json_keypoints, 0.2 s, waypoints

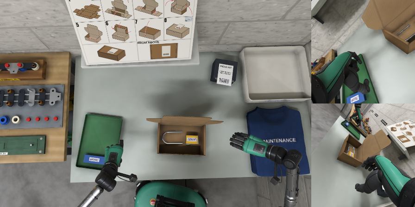R 562 -167 168, 16 20 -97, 9 97 22, 60, tips 15 9 124, 21 84 125, 4 85 125, -13 85 122, -28 87 109. L 403 361 122, 0 0 -100, -99 -13 0, 36, tips 15 -11 112, 15 -82 113, 6 -44 74, -10 -40 66, -21 -39 60. Base. Camera 458 203 1211, 20 5 -98, 22 -98 0
{"right": {"points": [542.7, -191.2, 283.7, 558.4, -206.3, 159.1, 565.3, -128.3, 176.3], "thumb": [15.0, 9.1, 124.2], "index": [20.8, 83.7, 125.0], "middle": [3.9, 84.7, 124.8], "ring": [-12.5, 84.5, 121.9], "little": [-27.7, 86.6, 109.4]}, "left": {"points": [403.7, 360.5, 241.8, 375.2, 357.1, 122.0, 431.1, 364.4, 121.7], "thumb": [15.1, -11.5, 112.2], "index": [15.0, -82.1, 113.4], "middle": [6.5, -43.6, 74.3], "ring": [-9.6, -40.4, 65.9], "little": [-20.9, -39.3, 59.6]}, "base": [0.0, 0.0, 0.000]}

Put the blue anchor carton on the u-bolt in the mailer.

{"right": {"points": [542.8, -191.0, 283.6, 558.6, -206.2, 159.0, 565.5, -128.1, 176.2], "thumb": [15.0, 9.0, 124.2], "index": [20.7, 83.9, 125.0], "middle": [3.8, 84.8, 124.8], "ring": [-12.5, 84.2, 121.9]}, "left": {"points": [385.7, 404.5, 238.5, 356.0, 401.2, 118.9, 412.0, 408.0, 118.1], "thumb": [15.0, -11.4, 112.1], "index": [15.6, -81.8, 113.8], "middle": [6.5, -43.7, 73.7], "ring": [-9.7, -40.6, 65.0], "little": [-21.5, -39.4, 59.0]}, "base": [0.1, 0.1, 0.000]}
